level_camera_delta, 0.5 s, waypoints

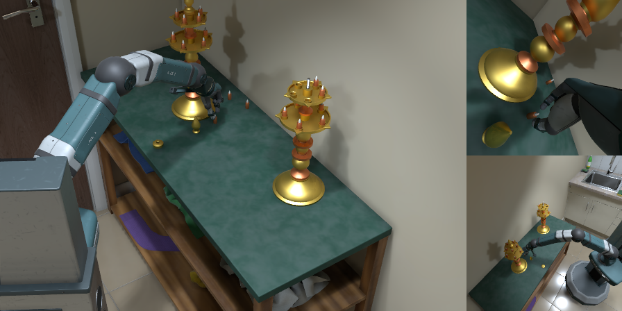R -57 1209 1647, 16 98 -6, 33 0 94, 12, tips 15 28 124, 15 66 126, 6 43 74. Base. Camera 1253, 0 65 76, 100 0 0

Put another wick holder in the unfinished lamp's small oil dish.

R499521502500500500499t500500500i500500500m500500500 B500500500
